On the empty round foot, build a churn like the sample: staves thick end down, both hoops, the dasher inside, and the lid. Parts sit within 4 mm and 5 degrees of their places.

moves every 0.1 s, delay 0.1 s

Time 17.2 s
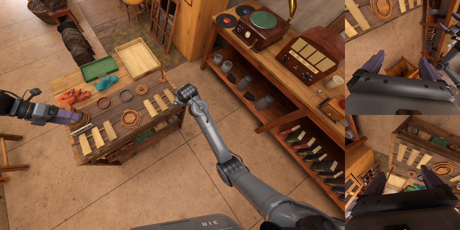C569 R504674346487588545455535418094e558648244 L389643298560580501580440502094e361562226

R415465509522461489500
R419470501522461487500
R425476494522460485500
R434484489522461484500
R443493487521463482500
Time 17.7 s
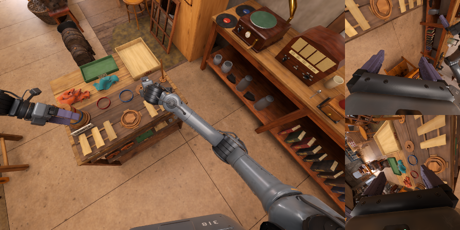C569 R460658348466571561530570435094e553636264 L389642298560580501580440502094e361562226

R455502487520464480500e494471529
R467508488518466480500e497469528
R481514492517469479500e498469525 L500500500
R490518497516471478500e498470522
R500519503514474478500e498471519
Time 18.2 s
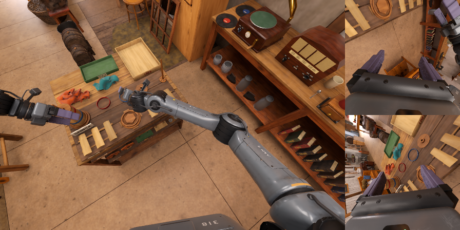C569 R441661343454566559581559497094e550619280 L389642298560580501580440502094e361562226

R509518508512478479500e499472516
R516517512510481481500e500474514
R520515515509484482500e500476512
R522512517508487483500e500479510
R521509517506489485500e499481508
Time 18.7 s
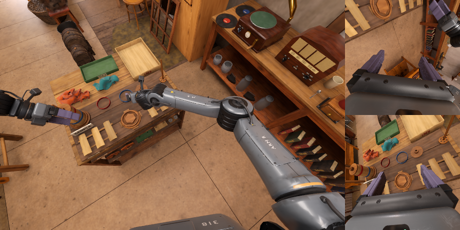C569 R448671349458571557589521539094e550605289 L389643298560580501580440502094e361562226

R520507515504492488500e499483507
R516503513503494491500e500487505
R513502509503496493500e500492503
R508501506502498496500
R503501502500499498500
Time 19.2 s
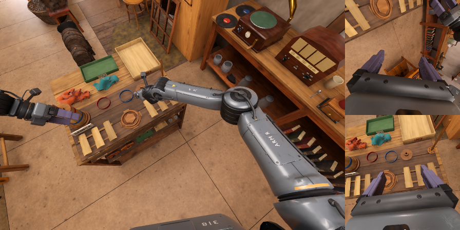C569 R457674356465574557586501552094e550596292 L389643298560580501580440502094e361562226

hold
hold
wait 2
R500502500 L500501500
R500505500e500505500 L500505500e500505500
R500509500e501510501 L500510500e500510500
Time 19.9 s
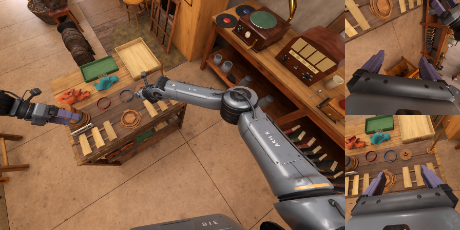C569 R458674356465575557585500552094e549596292 L389643298560580501580440502094e361562226

R500513500e501514501 L500514499e500514500
R500517500e500517500 L500516500e500517500
R500520500e500519500 L500519501e500520500
R500524500e500522499 L500524500e500522500
R500525500e499523499 L500526500e500523501
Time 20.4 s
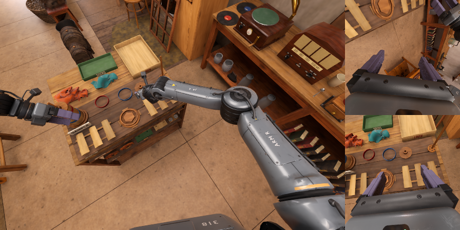C569 R458674356465575557585500552094e549596292 L389643298560580501580440502094e361562226

R499524500e499522499 L500524500e500522501
R499521500e500521500 L500521500e500520500
R500521500e501521500 L500521500e500521500
R500519500e501520500 L500519500e500521500
R500520500e501520500 L500520500e500520500
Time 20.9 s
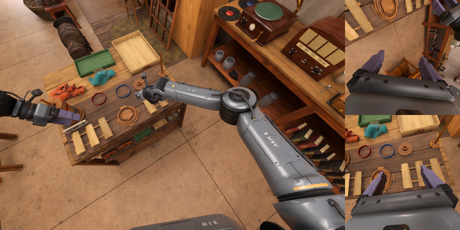C569 R457675356465575557585500552094e549597292 L389644298560580501580440502094e361562226

R500521500e501520500 L500521500e500520500
R500520500e501520500 L500520500e500520500
R500519500e501520500 L500520500e500520500
R500519500e501520500 L500519500e500520500
R500519500e500519500 L500518500e500520499
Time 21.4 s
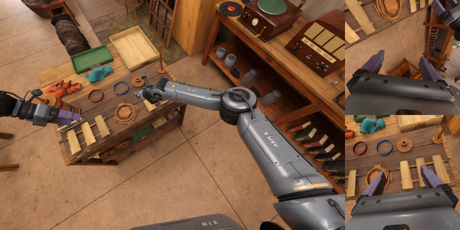C569 R457675356465575557585500552094e549597292 L389644298560580501580440502094e361562226

R500520500e500519500 L500520500e500520500
R500520500e500519500 L500520500e500520500
R500519500e501519500 L500519500e500519500
R500519500e501520500 L500519500e500519500
R500520500e500520500 L500520500e500520500
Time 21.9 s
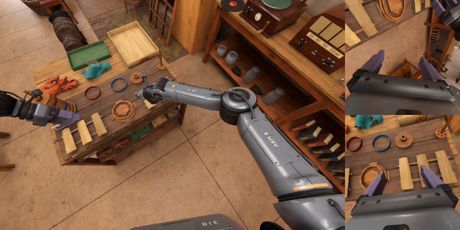C569 R458675356465575557585500552094e549597292 L389644298560580501580440502094e361562226

R500521500e500520500 L500521500e500520500
R500520500e500520500 L500520500e500520500
R500519500e501519500 L500518500e500520500
R500519500e500519500 L500519500e500520500
R500519500e500519500 L500520500e500519500
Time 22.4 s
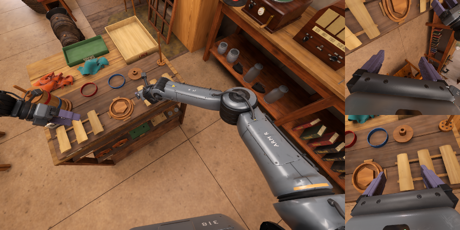C569 R458675356465575557585500552094e549597292 L389644298560580501580440502094e361562226

R500519500e500519500 L500519500e500519500
R500518500e501519500 L500518500e500519500
R500519500e501519500 L500519500e500519500
R500518500e501518501 L500518500e500519499
R500514500e502517502 L500514500e500518499
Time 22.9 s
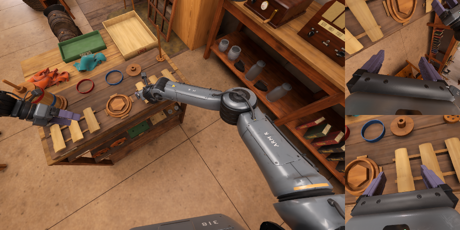C569 R458675356465575557585500552094e549597292 L389644298560580501580440502094e361562226

R500510500e502513501 L500510500e500513499
R500506500 L500506500e499507499
hold
hold
hold
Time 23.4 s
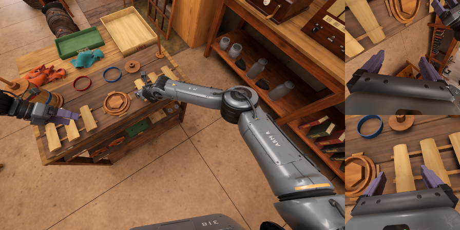C569 R457673356465575557585500552094e550595292 L389642298560580502580440502094e361561226

hold
hold
R499504502500500500480 L500500500500500500460
R497508505 L500500500500500500460
R495512508 L500500500500500500460
R494515510 L500500500500500500460
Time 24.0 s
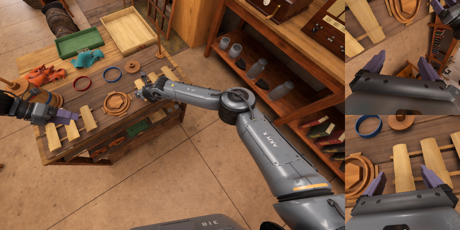C569 R457676358465575557585500552094e548596292 L389642298560580502580440502081e361561226

R494517510 L500500500500500500460
R494515509
R495511506
R497506504501500500468
hold
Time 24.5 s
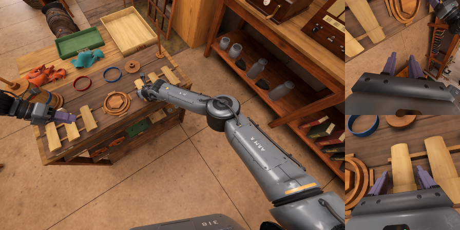C569 R454683363465575557585500552067e538600288 L389642298560580501580440502034e361561226

L500501500
hold
R500499501 L501500501
R500493501 L506498506
R500485500500500501500 L514496514
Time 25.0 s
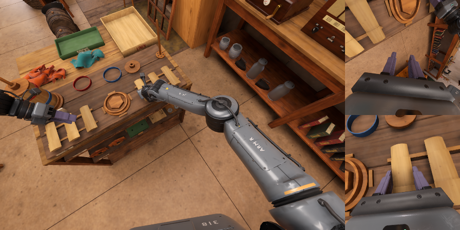C569 R454683363465574557585500552053e538601287 L390642299560580501580440502034e361561226

R500475499500496503500 L526492526
R500467497502491507500 L536488536
R499469494504483513500 L541487541
R498475489506476518500 L543487542
R498477486508473521500 L544487542
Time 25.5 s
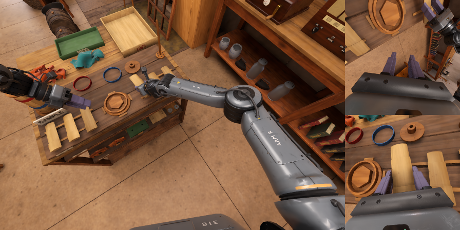C569 R453669361445565552573508568053e552595293 L407637316560580501580440502034e367560238

R499476485510472523500 L543485543
R499476485512473525500 L542486543
R500476484513474526500 L542487542
R501476484513475526500 L537488536
R503476485513477526500 L530490530
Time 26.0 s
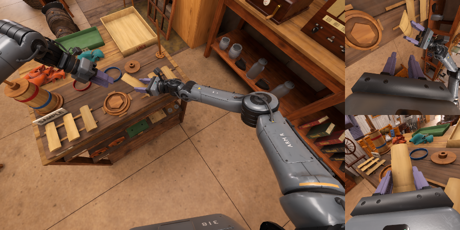C569 R452655352405522522525513596053e569602291 L432629339560580501580440502034e385558260

R503480486511482523500 L518494519
R503486488509488517500 L508497508
R501493493505493510500
R500498498 L500500501
R500500500500499501500 L500500501
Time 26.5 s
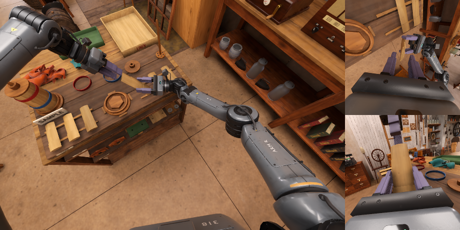C569 R454647347401490498498500600053e559613285 L439626346560580501580440502034e395557268

hold
hold
hold
hold
hold
L503504500
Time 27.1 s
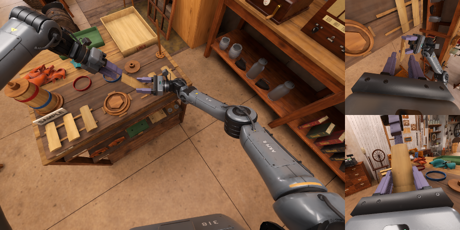C569 R454647347401490497497500600053e558614285 L439626346560580502580440502034e395557268

L507509500
L511514500499500500500
L513517500
L510513500500499500500
L506507499500499500466
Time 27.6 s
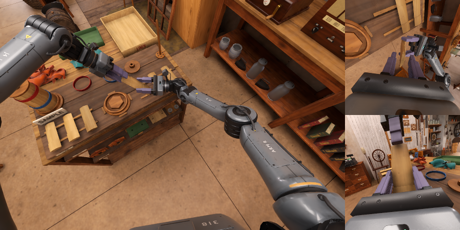C569 R454647347401490497497500600053e558614285 L444633346560580501580440503034e396560269

hold
L500501500
hold
hold
hold
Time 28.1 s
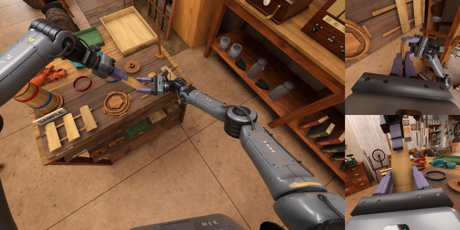C569 R454647347401490497497500600053e558614285 L445634346560580501580440503010e396561269

R500499500501500500521
hold
hold
hold
hold
hold
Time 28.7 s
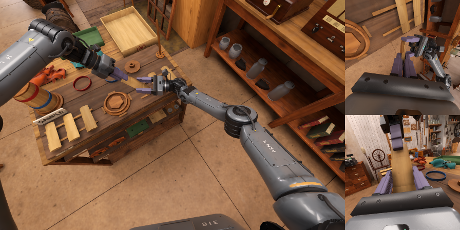C569 R454647347401490497497500600061e558614285 L444634346560580501580440503009e396562269

hold
hold
R503501500
R515503501499501500500
R528506504498502498500 L499500501498498501500
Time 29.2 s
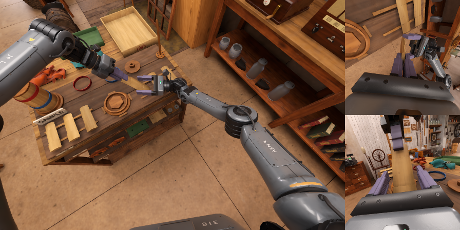C569 R455647347401490497497499600074e559614285 L445634346560580501580440503009e396561269

R531511509496507491500 L496501501494491505500
R526515514493512484500 L490503502489483511500
R518520518489517479500 L481504504484472518500
R511523520488520476500 L476505505483464523500
R508520516490518480500 L476504504487466521500e520489509
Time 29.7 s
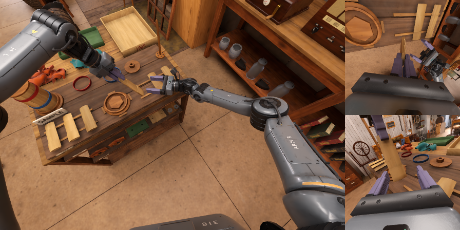C569 R468655354403517519521511597074e578605288 L438636347541591502583462541009e400559271

R507515513493514485500 L479504503491472517500e520488508
R506513510494513487500 L480503503494476514500e518491507
R506512512494514487500 L481503504495475513500e515498506
R508517516492519483500 L475503505496466513500e515499506
R510521519491525479500 L471504506497458512500e515502506
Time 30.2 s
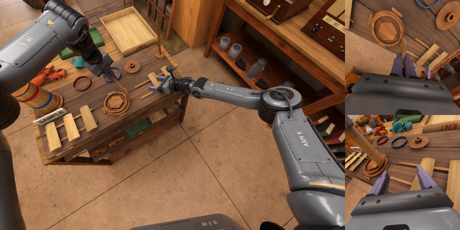C569 R473664361422548540552514584074e581596291 L426638349510599502553493585009e410555275

R511520519492526479500 L473503506498460507500e511506505
R512518516493524481500 L479503504499468503500e506505503
R509512511495518487500 L487502503500481501500
R505506506498511492500 L493501502500492500500
R503503503499505496500 L497501500
